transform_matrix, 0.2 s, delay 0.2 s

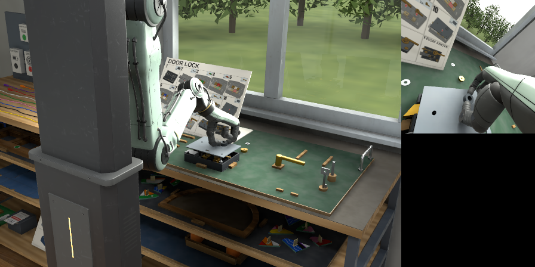R 559 26 67, 2 -6 -100, 82 -57 5, 9, tips 24 37 129, 25 75 131, 8 54 75, -13 52 67. Base. Camera -799 -758 735, 78 51 -37, 55 -83 1
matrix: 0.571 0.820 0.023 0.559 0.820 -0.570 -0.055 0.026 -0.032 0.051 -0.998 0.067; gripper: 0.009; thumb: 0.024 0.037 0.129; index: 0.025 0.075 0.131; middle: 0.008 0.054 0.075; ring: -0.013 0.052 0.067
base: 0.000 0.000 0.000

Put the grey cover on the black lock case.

matrix: 0.570 0.821 0.018 0.556 0.821 -0.569 -0.049 0.030 -0.030 0.043 -0.999 0.064; gripper: 0.000; thumb: 0.024 0.051 0.122; index: 0.027 0.058 0.122
